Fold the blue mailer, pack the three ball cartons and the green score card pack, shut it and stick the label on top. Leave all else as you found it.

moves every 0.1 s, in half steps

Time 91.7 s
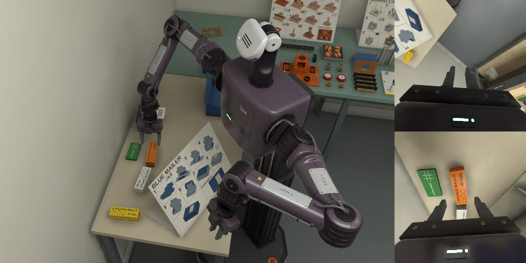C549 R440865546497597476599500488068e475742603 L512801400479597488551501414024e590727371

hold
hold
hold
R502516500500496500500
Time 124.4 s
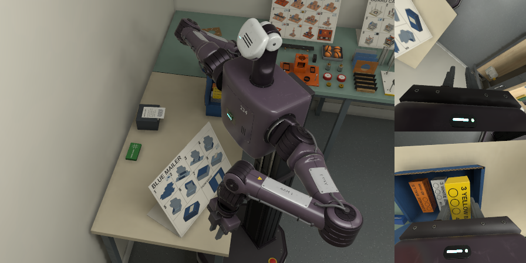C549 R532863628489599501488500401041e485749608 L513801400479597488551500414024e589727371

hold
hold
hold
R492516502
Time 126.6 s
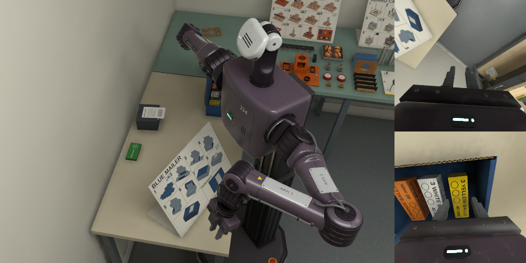C549 R527873628490599501487500401054e486752607 L513801400479597488551500414024e589727371

R506420478500488502500
R510454450500478504500
R516474408500470504500
R517482374500466504500
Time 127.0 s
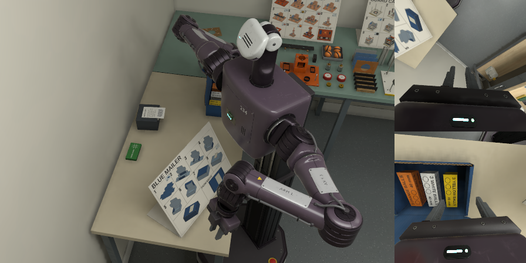C549 R529861617488599500502500400081e483744607 L513801400479597488551500414024e589727371

R507488364498466502500
R495494372498466502500
R472496394498466504500
R446500414498466504500
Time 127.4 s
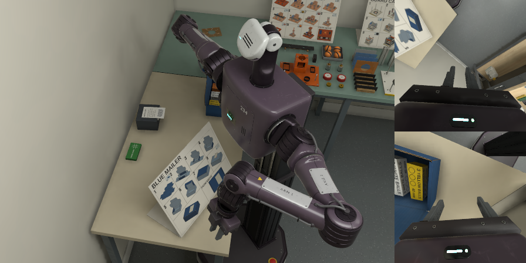C549 R527859589486599496528500404081e482743607 L513801399479597488551501414024e589727371

R420500428498464502500
R400500436498466502500
R386500442498466502500
R378498448498466502500e504426492
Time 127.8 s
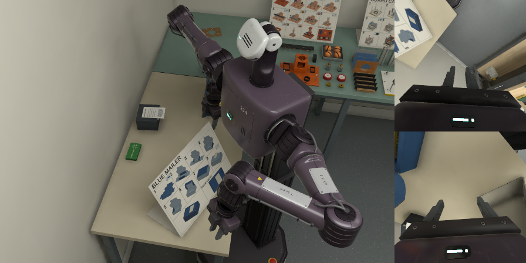C549 R505859574486599491552500415081e478730604 L512801400479597488551500414024e589727371

R374498455498466502500e510444494
R376498459498466504500
R384498464498466502500
R388500464498466500500
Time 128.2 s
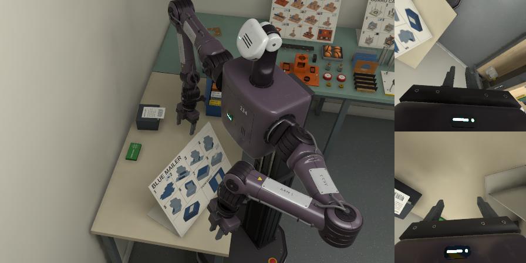C549 R478859564487598486573500432081e480721604 L513801399479597488551501414024e589727371

R390502468498466502500
R392504470496466502500
R390508472496466500500
R390510474498466500500
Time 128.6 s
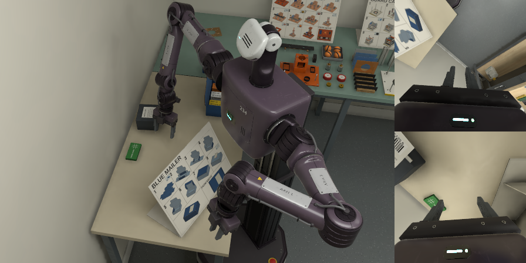C549 R452860557491598481588499453081e479728604 L513801400479597488551501414024e590727371

R388510478498468502500
R388510482498468502500
R394512486498470502500
R406510490498472502500
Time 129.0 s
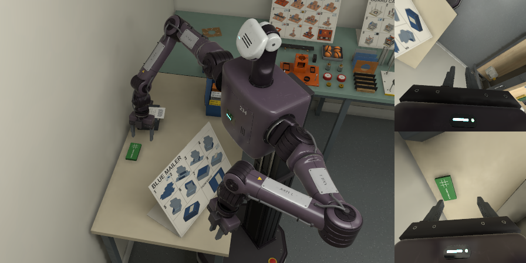C549 R427863553495597477597499476081e475744602 L512801400479597488551501414024e590727371

R434506494498480502500
R462504498500488502500
R484500500
hold
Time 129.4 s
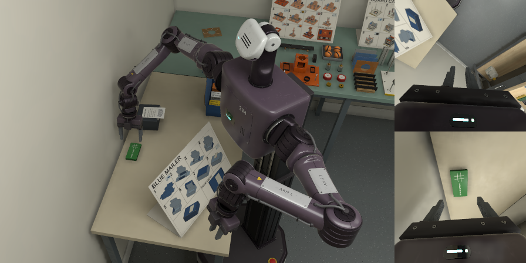C549 R416865552497597476599500487081e472753599 L512801400479597488551500414024e590727371

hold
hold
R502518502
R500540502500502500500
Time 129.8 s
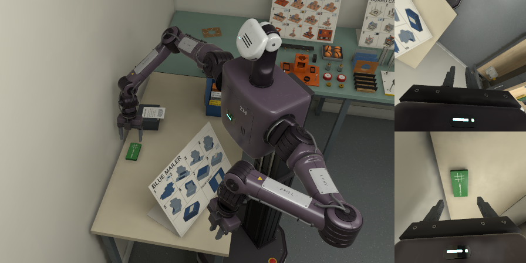C549 R416866552497597476599500487081e472754598 L513801400479597488551501414024e590727371

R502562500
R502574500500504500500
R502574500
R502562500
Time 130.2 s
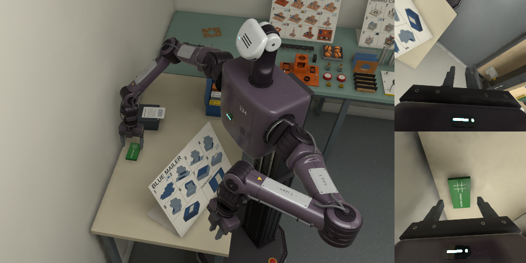C549 R416880552497597476599499485081e470765593 L512801400479597488551500414024e590727371

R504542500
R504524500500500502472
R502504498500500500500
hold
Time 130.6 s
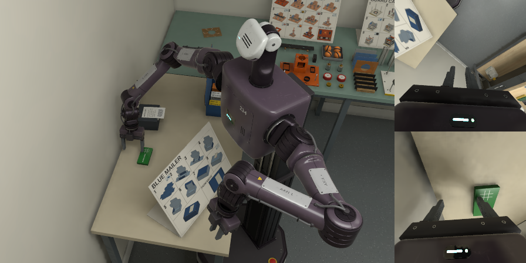C549 R416885552497597476599499485081e470768591 L513801400479597488551501414024e590727371

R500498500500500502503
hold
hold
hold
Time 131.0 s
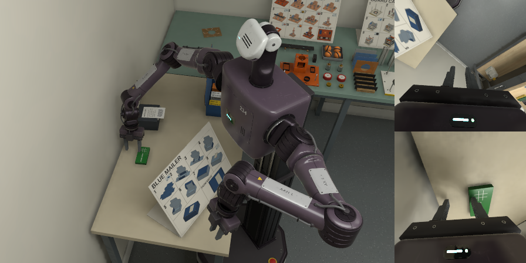C549 R416885552497597476599499485054e470768591 L513801400479597488551501414024e590727371

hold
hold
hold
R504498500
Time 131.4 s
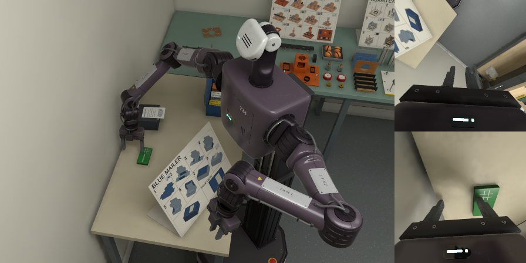C549 R416885552497597476599499485080e470768591 L513801400479597488551500414024e590727371

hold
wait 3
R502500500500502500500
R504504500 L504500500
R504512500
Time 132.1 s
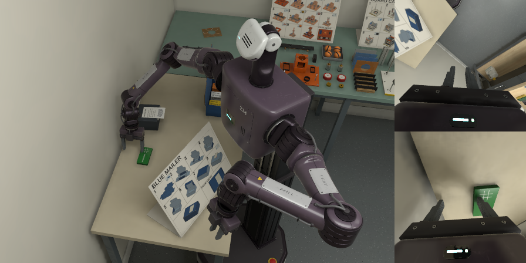C549 R416885552497597476599499484080e470768591 L513801400479597488551501414024e590727371

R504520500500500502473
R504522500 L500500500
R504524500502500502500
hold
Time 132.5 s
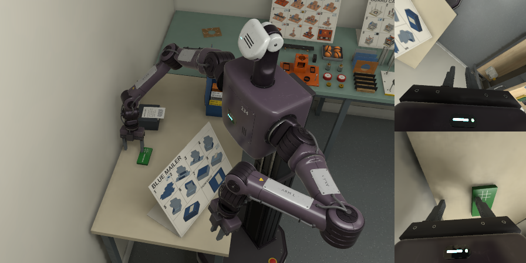C549 R417886552499597475599497484073e470769590 L513801399479597488551501414024e589727371

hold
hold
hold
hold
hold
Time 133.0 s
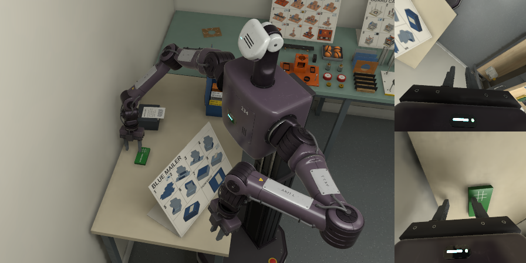C549 R417886552498597476599497484054e470769590 L513801399479597488551501414024e589727371

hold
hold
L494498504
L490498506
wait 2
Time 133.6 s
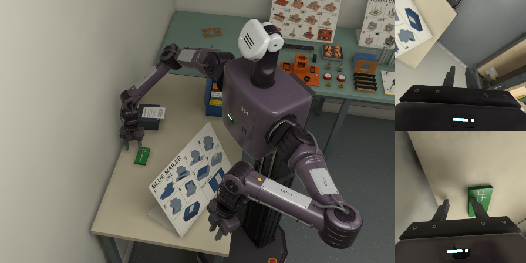C549 R417886552498597476599498484054e470769590 L512801399479597488551501414024e588726371

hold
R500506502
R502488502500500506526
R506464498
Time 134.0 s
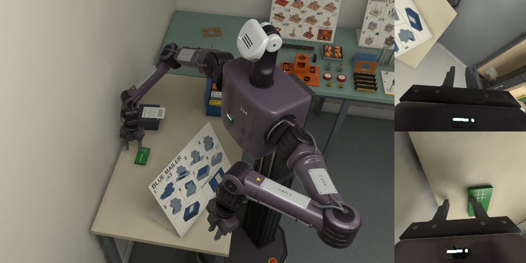C549 R417885552498597476599498484053e470768592 L511801399479597488551501414024e588726371

R516446494
R540452480
R556466468
R550480470
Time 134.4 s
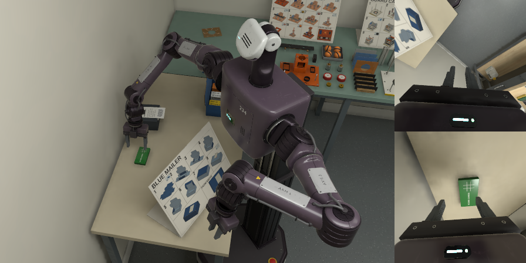C549 R424875548496597476599500484080e473758598 L512801400479597488551500414024e589726371

R534492480
R518500490
hold
hold
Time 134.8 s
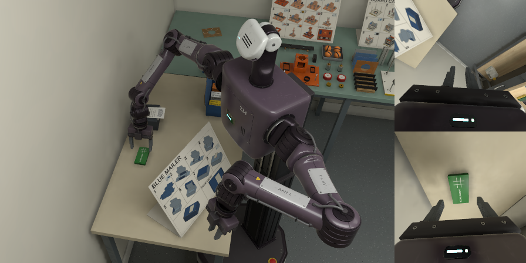C549 R428875545496597476599500484080e473757599 L511801400479597488551501414024e588726371

hold
R502516502
R502534502
R502550500500498500500
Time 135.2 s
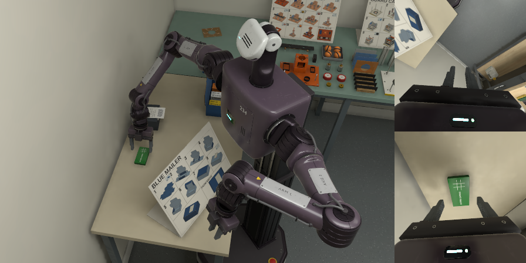C549 R428877546496597476599500484080e473760598 L512801400479597488551501414024e588726371

R500554500
R502542498
R502524500502500500473
R502510500
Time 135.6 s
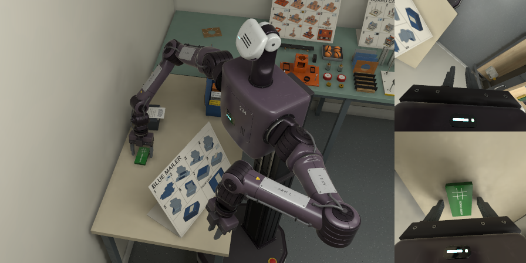C549 R428888545497597476599499485080e473767594 L511801400479597488551500414024e588726371

R502504500
hold
hold
hold
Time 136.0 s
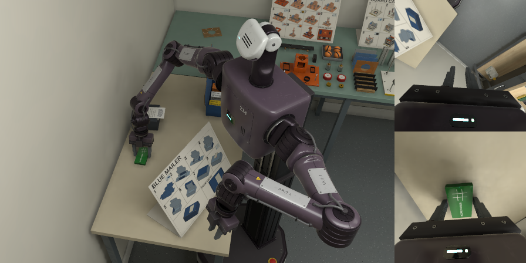C549 R428889545497597476599500485055e473768594 L512801400479597488551501414024e588726371

hold
R502498500498500500497
hold
R502498500500500500496
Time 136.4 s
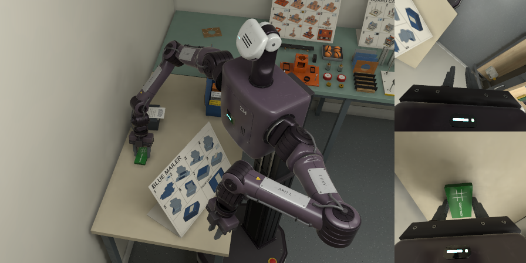C549 R428889545497597476599499485054e473768594 L512801400479597488551501414024e588726371

R502500500500500500508
hold
R502494500500500502507
R502470500
R502444500500500500500
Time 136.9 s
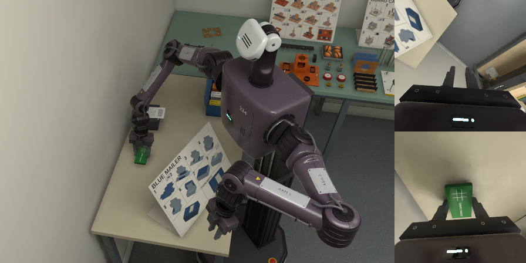C549 R428886545496597476599500485054e473766595 L512801400479597488551500414024e588726371

R504424502500504500500
R508418502500508500500
R528434508500518498500
R550454512500528498500
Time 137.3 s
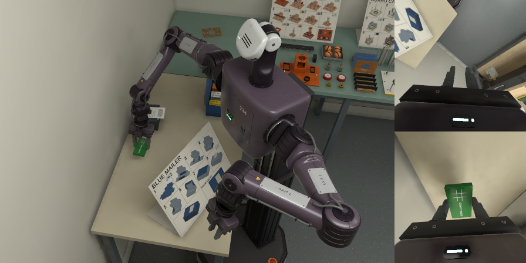C549 R430870546495597477597500477054e474752601 L512801400479597488551500414024e588726371

R578466520500532500500
R602468528498532500500
R622472536498530500500
R634476539500530500500
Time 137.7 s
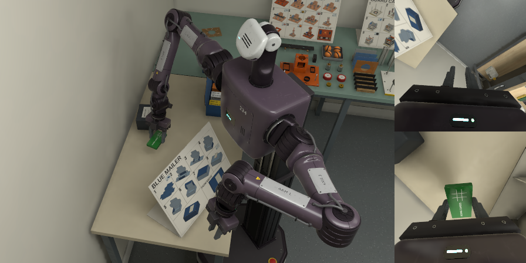C549 R451863552489597479589500454054e476731604 L512801400479597488551500414024e588726371

R644480543500532500500e508440496
R646484547498532500500
R642488549498532502500
R636492553500532502500
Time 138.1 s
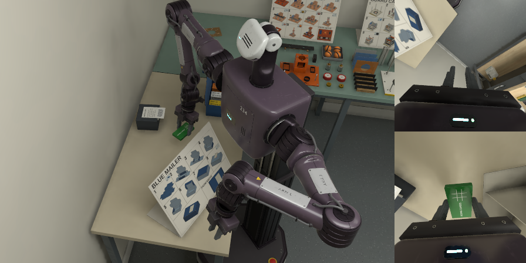C549 R483860563484597482575499434054e477723602 L512801400479597488551501414024e588726371

R624494555500532500500
R614498558500532500500
R614500560500532502500
R616500562500532502500
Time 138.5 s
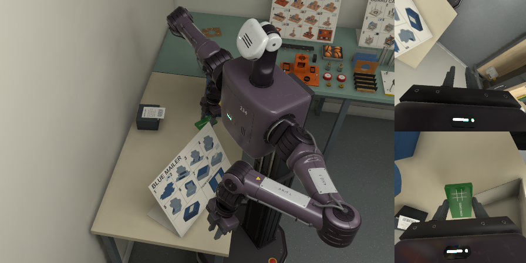C549 R510859576481597486556499417054e479736605 L512801400479597488551501414024e588726371

R606498570500532500500
R590498578500532500500
R564500588502532502500
R540502598502532502500
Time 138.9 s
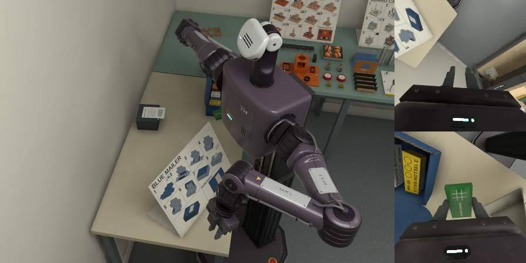C549 R530859593477597492534500406054e486750608 L512801400479597488551501414024e588726371

R526504606500532500500
R518506610500534500500
R516508616500534500500
R514508622502532500500
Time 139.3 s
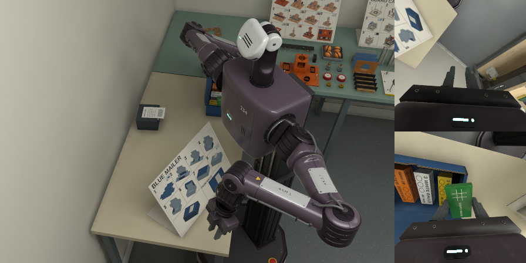C549 R534860618476597497509499400054e491754609 L512801400479597488551501414024e588726371

R510508618502530500500
R504510608502528500500
R500508580502520500500
R498504550502512500500
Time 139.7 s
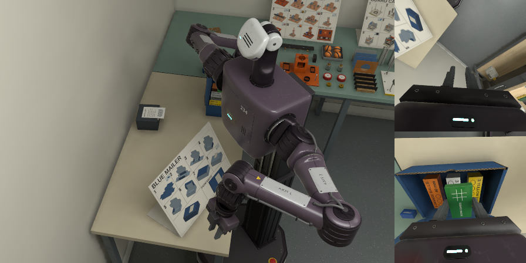C549 R535862639476597502491499400054e497757610 L512801400479597488551501414024e588726371

R498500522
hold
hold
R502498498500500500500
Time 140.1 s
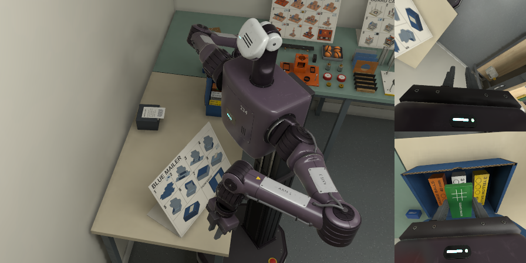C549 R534863644476597503487500401054e497757610 L512801400479597488551500414024e588726371

R500502500
R494512502
R486522502
R482536502
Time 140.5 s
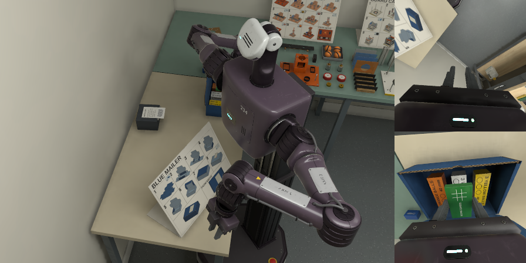C549 R533865644476597503487500401054e497758610 L512801400479597488551500414024e588726371

R482548502
R490546500
R496536500
R500524500e504518494
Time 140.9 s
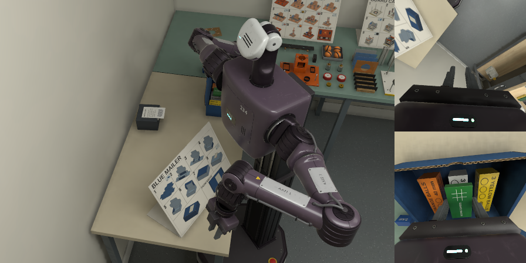C549 R530875645476597503487500401054e499762610 L512801400479597488551500414024e588726371

R502514500500500500513
hold
R502500500
hold
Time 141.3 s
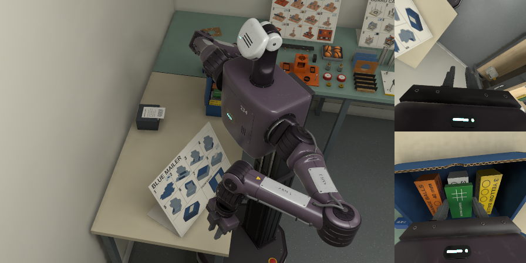C549 R530877645476597503487500401054e500764609 L512801400479597488551500414024e588726371

hold
hold
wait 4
R500498498
hold
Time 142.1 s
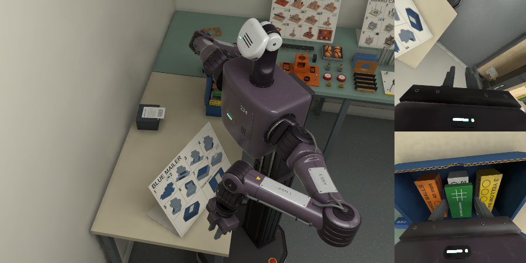C549 R529877645476597503487500401067e500764609 L512801400479597488551500414024e588726371

R502500498
hold
hold
R502476500
R502450500
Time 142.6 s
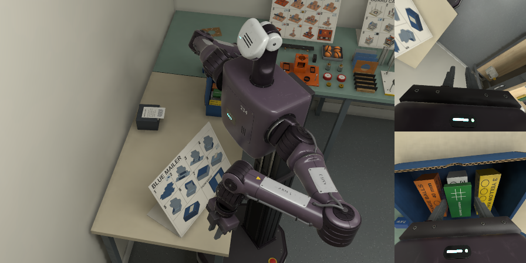C549 R529875644476597503487499401067e499763609 L512801400479597488551500414024e588726371

R510422500
R520404498502496500472
R530414508506470494500
R538438522508442490500
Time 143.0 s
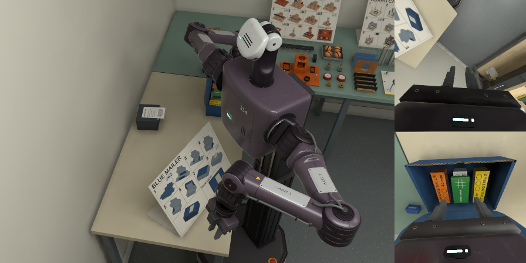C549 R533857645478598503497503400067e494754610 L512801400479597488551500414024e588726371

R540460542508434488500
R538474558510438488500
R526486552508456492500
R516494536504474496500
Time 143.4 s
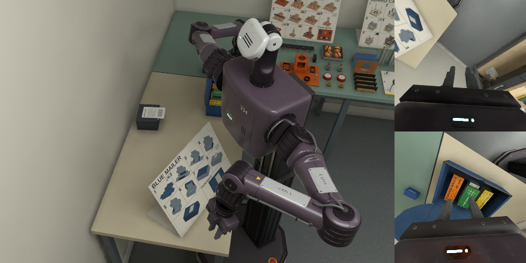C549 R540851656486599501540507409039e499755611 L512801400479597488551500414024e588726371

R508498518504486498500
hold
hold
R500498498500502500500
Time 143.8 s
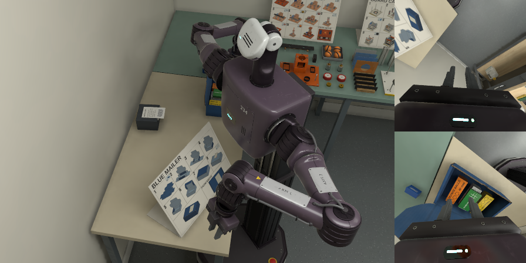C549 R541851658486599502546508412039e500756612 L512801400479597488551501414024e588726371

hold
hold
hold
R500500498
R498498496 B499499499
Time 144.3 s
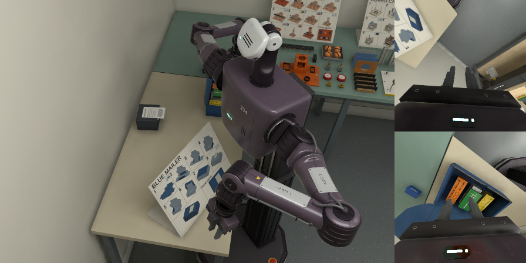C549 R541851658487599502545508411039e500756612 L512801400479597488551500414024e588726371

R496498492500498500500 B498498498
R494500492 B497498497
R490500490 B496497496
R488500488500498500500 B495496495
